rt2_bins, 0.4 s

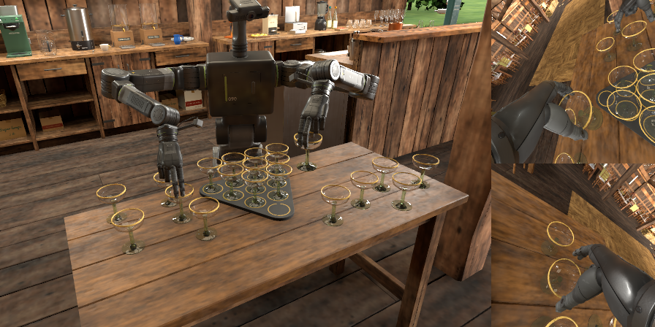R 574 -249 869, -1 0 -100, 99 13 0, 96, tips 16 -12 123, 24 106 124, 6 106 125, -10 40 66, -21 39 60. L 541 175 990, 0 1 -100, -85 53 0, 81, tips 15 -1 126, 24 -98 126, 5 -97 126, -10 -42 56, -22 -41 51. Base. Camera 1598 -119 1423, -90 8 -43, 9 100 -2

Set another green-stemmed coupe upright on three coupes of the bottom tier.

0 128 128 128 128 128 128 0 128 128 128 128 128 128 128 128 128 128 128 128 128 128 128 153 74 124 128 128 85 81 128 129 128 128 129 128 128 128 128 127 127 127 128 127 127 128 128 128
